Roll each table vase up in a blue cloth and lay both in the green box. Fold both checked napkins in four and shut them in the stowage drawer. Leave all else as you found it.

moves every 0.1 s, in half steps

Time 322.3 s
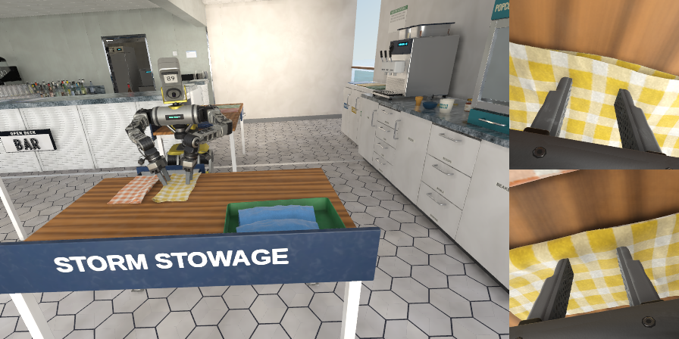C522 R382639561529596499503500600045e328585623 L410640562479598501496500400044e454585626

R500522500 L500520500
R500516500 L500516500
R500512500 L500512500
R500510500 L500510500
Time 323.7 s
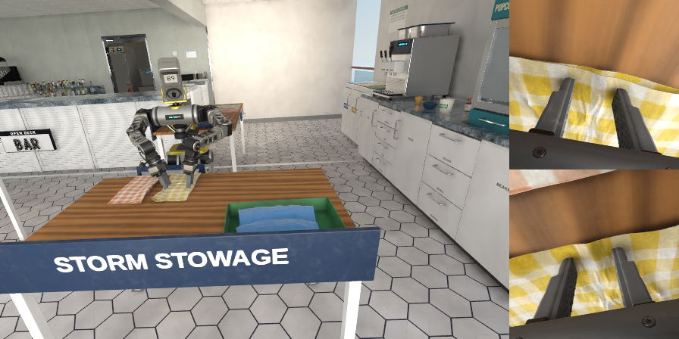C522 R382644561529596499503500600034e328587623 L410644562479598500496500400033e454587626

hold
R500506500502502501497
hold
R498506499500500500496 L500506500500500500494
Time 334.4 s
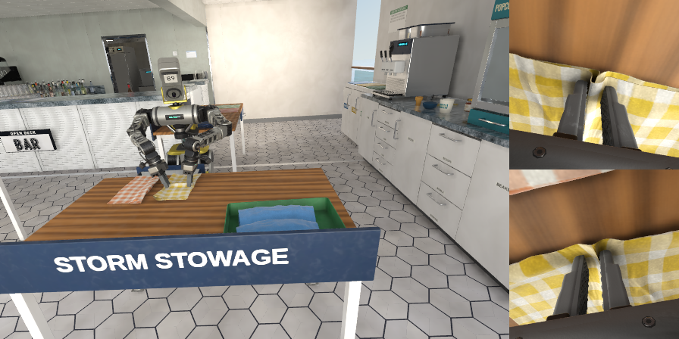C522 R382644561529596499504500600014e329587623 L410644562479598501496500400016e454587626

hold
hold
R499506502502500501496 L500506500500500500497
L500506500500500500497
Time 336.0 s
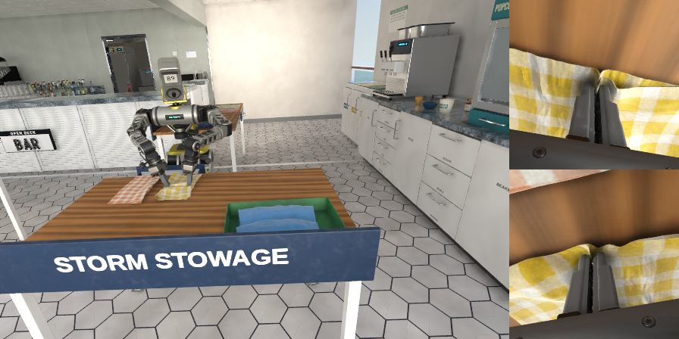C522 R383644561529596499503500600002e329587623 L410644562479598500496499400003e454587626

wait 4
R498500499 L502502501
R498494499 L502496501
R498488499 L503488499
R497480501 L503480499e503484499
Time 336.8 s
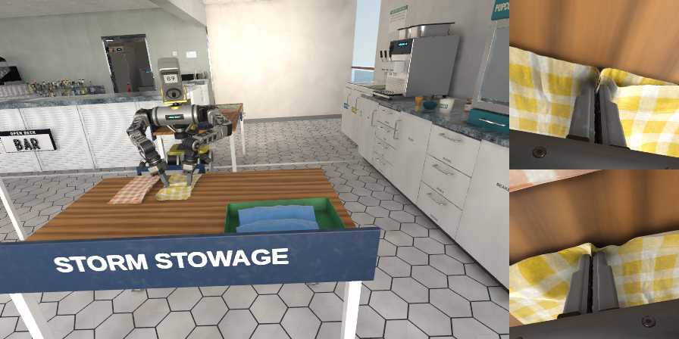C522 R383642561529596499504500600002e329587623 L410643562479598501496500400003e454587626

R497474501 L502474501e504482500
R498470499 L502470501e503486499
R498466499 L503466499e501484498
R498464499 L503466499e501480498
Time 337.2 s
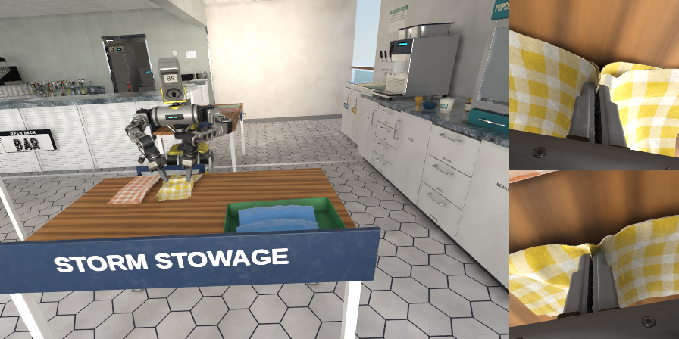C522 R383636561529596499504500600002e327584623 L410636562479598501496500400003e455583625

R498464499 L503464499
R500466500 L502466501
R499480502500500500500 L503478499
hold
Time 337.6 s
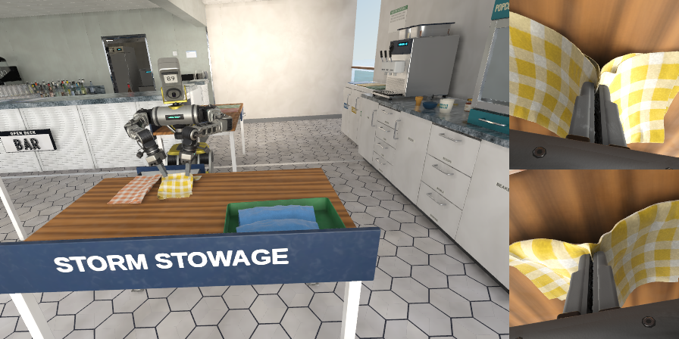C522 R383629561529596499503500600002e327580622 L410629562479598500496500400003e455580625

hold
hold
R498488499 L502488501
R498478499 L502476501
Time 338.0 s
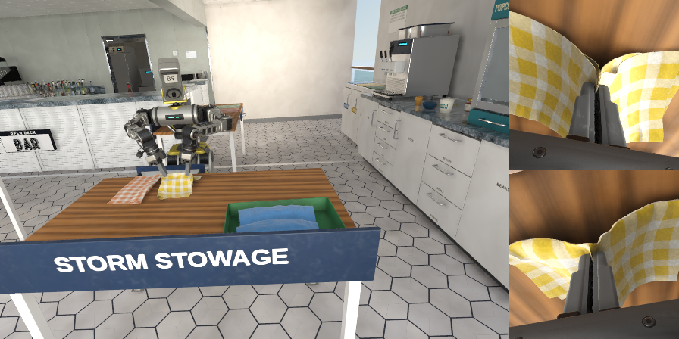C522 R382628561530596499504500600002e327580622 L410629562479598501496500400003e455579625

R497470501 L502468501
R497466501 L503466499
R498462499 L502462501
R499462502 L502460501
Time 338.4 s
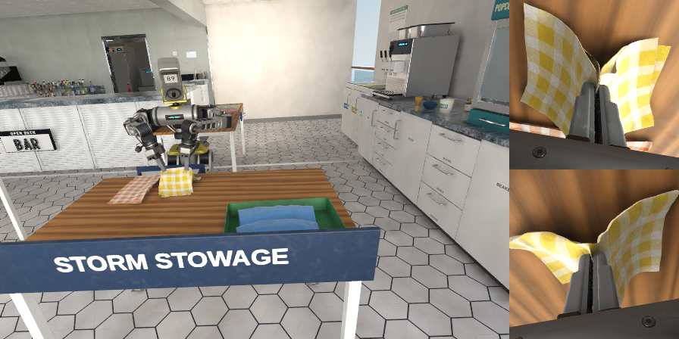C522 R382621561530595499504500600002e327576622 L410621562479598501496500400003e454576625

R499458502501500503500 L502456501
R498456503e504468505 L501454503
R498452508 L500452507
R495448513499500502500 L499448513
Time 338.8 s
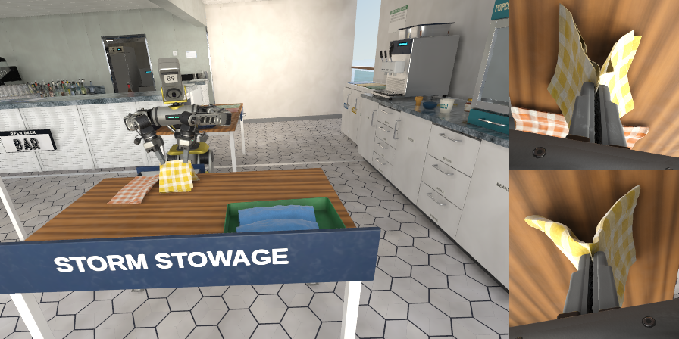C522 R383611562529596499503500600002e328570623 L410611563479598501496500400003e454572625

R491448523501500503500 L496446523
R489452533501500503500 L492452533e515476509
R487466541501500503500 L491466539e524482514
R485478545501500503500 L489480545
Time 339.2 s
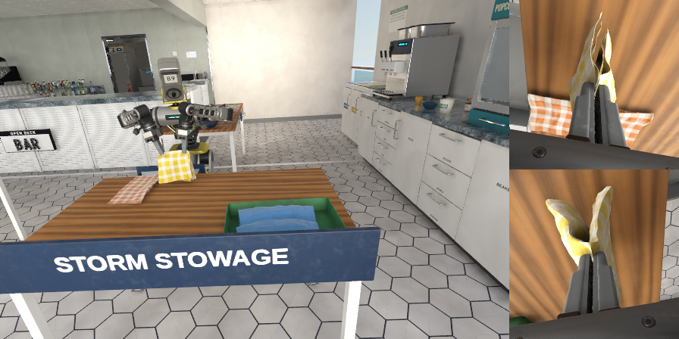C522 R381601569527596499503500600002e319567622 L408601569479598500496499400003e457567627

R483488552501500503500 L486488550
R478492559502500504500 L483490555
R476494563502500504500e441496505 L479492562
R475494565e446496505 L480494565
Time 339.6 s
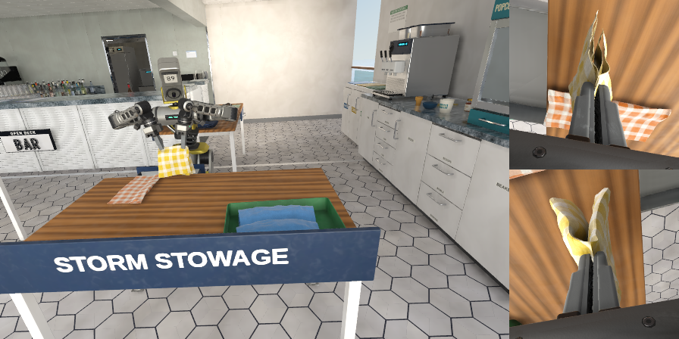C522 R377599581525597499504500600002e307567622 L404599581479598500496499400003e463567630

R476496567501500503500 L480496565
R476500567 L480498565
R478500564502500504500 L481500563e520496514
R479500562502500504500 L483500560
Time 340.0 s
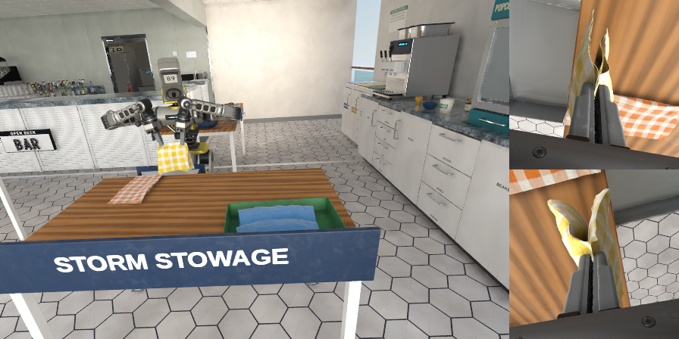C522 R372598595524597499504500600002e296568624 L400599595479598500496499400003e468567633

R480502560 L484500558
R482504557501500503500 L485502556
R483504555 L488504556
R484504554501500503500 L489504554
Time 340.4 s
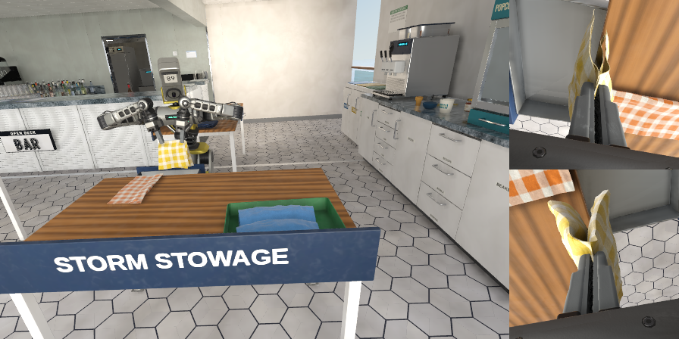C522 R369599608523597499504501600002e290568626 L396599607479598500496499400003e470567635

R484504551 L486504550
R485504549502500504500 L488504547
R487506546e484494507 L490504543
R489506542 L492504540
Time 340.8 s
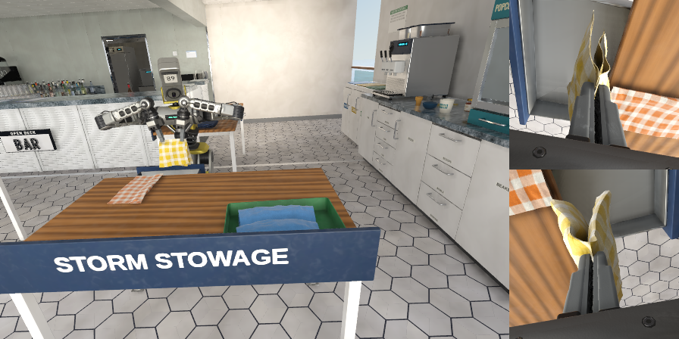C522 R366600618522598499504500600002e286568627 L394600617479598500496499400003e471567636

R489506538 L492504537e504490505
R489504533 L493504535
R490504532 L493504531
R492506528 L496504526
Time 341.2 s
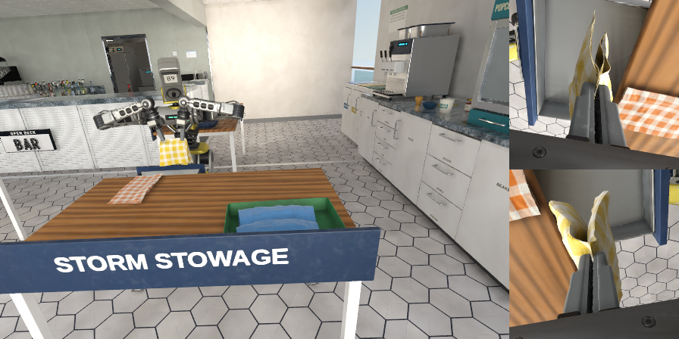C522 R364600626522598499504500600002e283568628 L392601625479598500496499400003e472566636

R495504516 L498502515
hold
L501500503
hold
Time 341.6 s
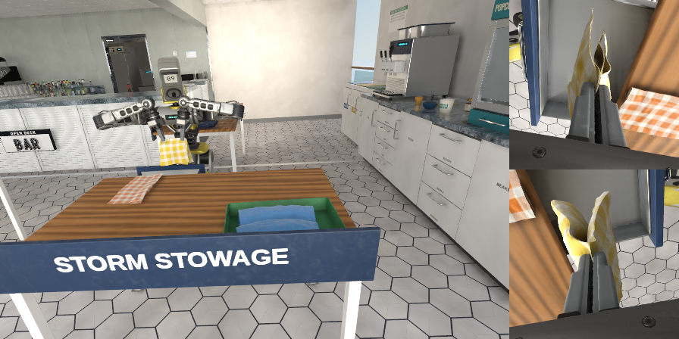C522 R364601627522598499504500600002e283568628 L391601627479598500496500400003e472566636

hold
hold
hold
hold
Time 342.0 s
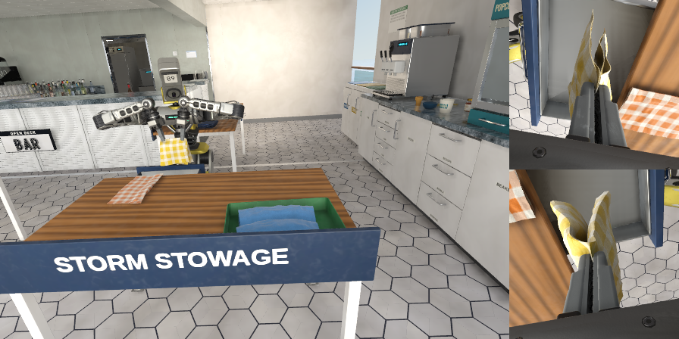C522 R364601627522598499504500600002e283568628 L391601627479598500496500400003e472566636

hold
hold
hold
hold
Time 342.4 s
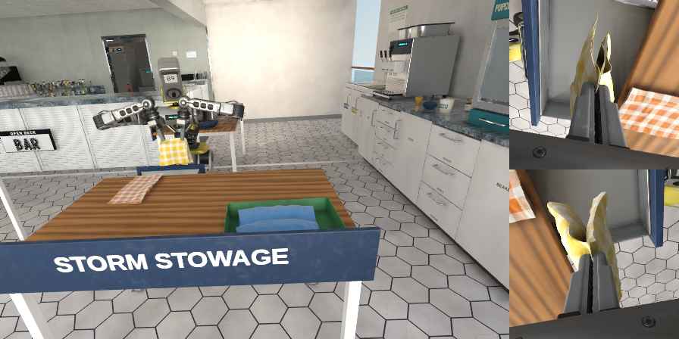C522 R364601627522598499504500600002e283568628 L391601627479598500496500400003e472566637

R493508500 L497508498
R488518497 L491516495
R484524492 L486522492
R483526490 L487526490
